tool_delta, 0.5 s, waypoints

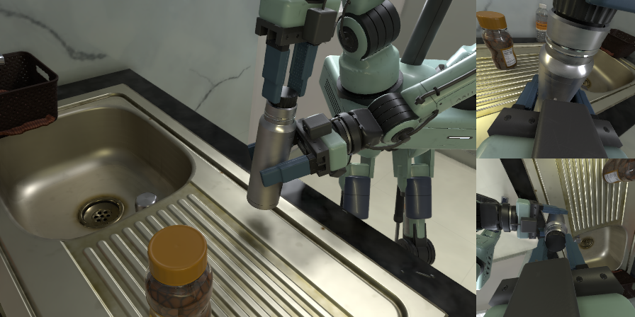R 79 217 466, -4 100 -1, -80 -4 -60, 37. L 62 346 459, -93 29 -24, -25 0 97, 59. Camera 1235, 4 59 80, 100 -7 0

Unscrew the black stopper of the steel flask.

R500501499498499356490 L500501499500499499491
